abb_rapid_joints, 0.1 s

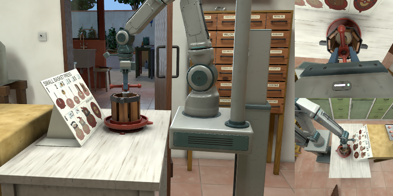R joints 11 6 0 128 0 45 154, 412 -71 202, 1 0 -100, 26 -97 1, 33. Torso joints 517. Base. Camera 28 1333 456, 19 -96 -21, -98 -20 0
MoveAbsJ [11.1,6.2,-0.4,127.8,-0.1,45.3,153.6], vmax, fine, tool0;
g_MoveTo 33.5;
Set_torso [517.4];
Set_base [0.0,0.0,0.0];

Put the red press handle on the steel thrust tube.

MoveAbsJ [11.0,6.1,-0.4,128.1,-0.2,44.6,153.8], vmax, fine, tool0;
g_MoveTo 73.5;
